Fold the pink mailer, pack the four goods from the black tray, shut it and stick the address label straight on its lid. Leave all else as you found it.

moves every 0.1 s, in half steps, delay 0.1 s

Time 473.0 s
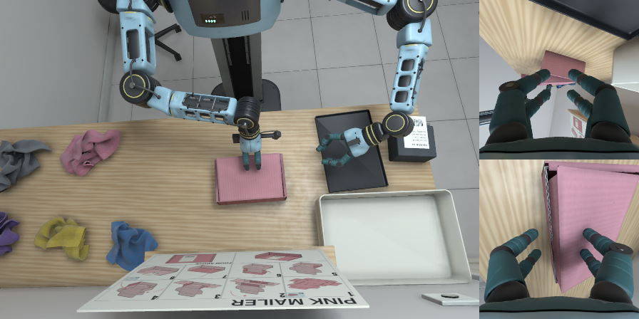C573 R496727316501597476503476403064t519462631i519543631m481543631r481462631e422671351 L557721315422559481536519408024t519520631i519480630m481479630r481520631e605661397

R498520506i500496500m500495500 L578496548512466535500t500501501e510524571
R498518506i500495500m500494500 L576496548512466535500e506522565
R498516506i500495500m500494500 L575498545510466534500e503520562
R499512504i500495500m500494500 L579498549512464535500e501518561
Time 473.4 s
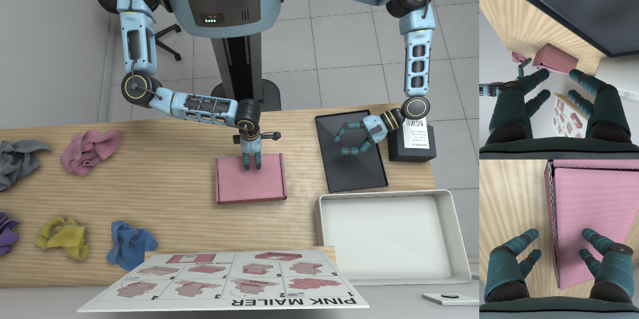C573 R496730317501597477503477403063t519462631i519541631m481541631r481462631e422673351 L570720322416545469548533419028t519522631i519478631m481478631r481522631e607665409

R499510504m500494500 L584496553513462538500e497526566
Ri500496500 L591496558514458540500e488544577
Rm500495500 L600494566516452545500e479562591
R497490501 L608494574517448548500e464576600
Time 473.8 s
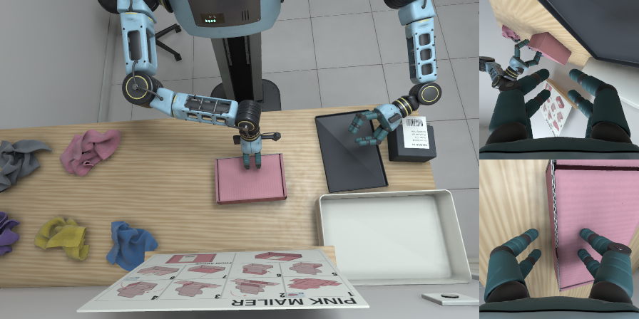C573 R496732317501597477503477403059t519462631i519538631m481538631r481462631e422673352 L585720330417529452556552435028t519522631i519478631m481478631r481522631e606670423

R494464500 L611494577518446551500e456578594
R484436487504500500500i500499501 L609496578518446552500e447578584
R459418462509500499500i500501500m500501500 L603500576517446554500e441576571
R433420436515500500500i500502500m500503500 L596506573517444554500e437574561
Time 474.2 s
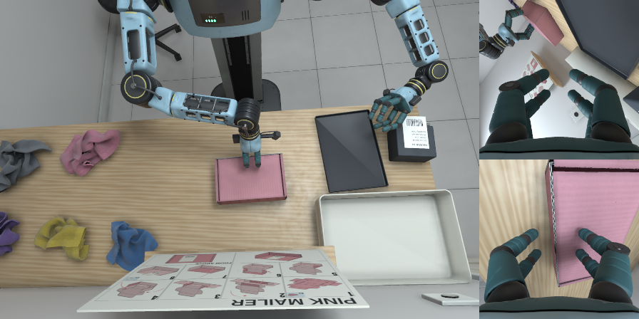C573 R495726316501598478503478402058t519462631i519536631m481535631r481462631e421670351 L603718341429514431554573458028t519522631i519478631m481478631r481522631e599682438

R408436413519500501500 L587514567518444552500e432572552
R397452402521500502500 L580520564518444552500e431568543
R394464399523500501500 L575528560518446552500e426568533
R401468404522500500500 L571536559516446552500e426564524
